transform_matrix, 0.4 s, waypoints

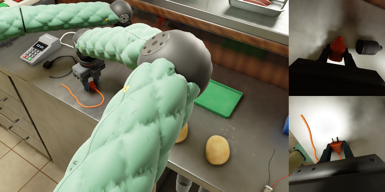R 806 217 14, 1 10 -99, 99 -15 0, 35. L 1062 224 18, 21 2 -98, 6 -100 0, 41. Camera 321 -343 698, 58 38 -72, 55 -84 0
right matrix: 0.153 0.988 0.013 0.806 0.983 -0.154 0.102 0.217 0.103 -0.003 -0.995 0.014; gripper: 0.035
left matrix: 0.977 0.060 0.207 1.062 0.058 -0.998 0.016 0.224 0.207 -0.003 -0.978 0.018; gripper: 0.041

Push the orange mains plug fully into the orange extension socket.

right matrix: 0.141 0.990 0.012 0.805 0.985 -0.141 0.103 0.217 0.103 -0.003 -0.995 0.052; gripper: 0.025
left matrix: 0.977 0.052 0.208 1.062 0.052 -0.999 0.007 0.224 0.208 0.004 -0.978 0.038; gripper: 0.031
